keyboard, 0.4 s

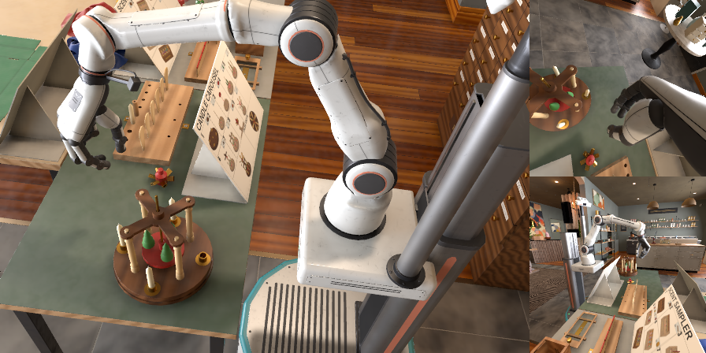R -294 811 786, 27 94 19, -72 33 -61, 28, tips 21 42 177, 34 91 178, 9 91 178, -14 57 94, -30 56 85. Base. Camera 1059, 6 74 67, 100 -9 0

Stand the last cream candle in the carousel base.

> a21 f11 w96 i3 e15 j1 x1
